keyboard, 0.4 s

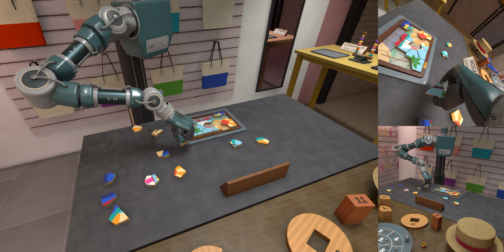R -34 496 618, -1 100 0, 100 1 7, 22, tips 15 20 125, 14 70 125, 7 45 64, -10 42 57, -21 41 52. Base. Camera 562, -2 58 82, 100 3 0

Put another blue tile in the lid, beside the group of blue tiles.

> d23 f19 w109 q4 x15
